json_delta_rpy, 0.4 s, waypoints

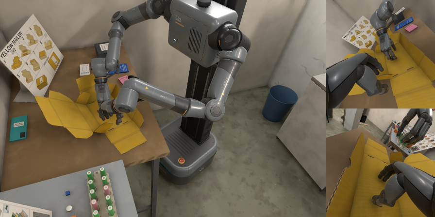R 508 -144 819, 1 1 -100, 51 86 1, 54, tips 16 11 123, 27 81 125, 6 81 124, -13 41 66. L 575 29 935, 5 -4 -100, -9 99 -4, 39, tips 17 -18 124, 26 -75 124, 6 -74 124, -15 -75 121. Base. Camera 908 673 1743, -48 -49 -72, -75 66 5

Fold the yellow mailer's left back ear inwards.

{"right": {"position": {"x": -2.0, "y": -5.2, "z": -24.5}, "rotation": {"roll": 1.2, "pitch": 0.1, "yaw": -0.1}, "grip": 0.52, "thumb": {"thumb_x": 1.0, "thumb_y": 3.4, "thumb_z": 1.0}, "index": {"index_x": 0.2, "index_y": 0.3, "index_z": -0.1}, "middle": {"middle_x": 0.0, "middle_y": 0.2, "middle_z": -0.3}, "ring": {"ring_x": -0.4, "ring_y": 0.0, "ring_z": 0.1}}, "left": {"position": {"x": 14.1, "y": -29.2, "z": -10.6}, "rotation": {"roll": 2.8, "pitch": 0.3, "yaw": -6.8}, "grip": 0.29, "thumb": {"thumb_x": 0.0, "thumb_y": -5.1, "thumb_z": -0.5}, "index": {"index_x": -0.2, "index_y": 4.8, "index_z": 0.0}, "middle": {"middle_x": 0.0, "middle_y": 3.5, "middle_z": 0.0}, "ring": {"ring_x": -0.2, "ring_y": 2.1, "ring_z": 0.0}}}
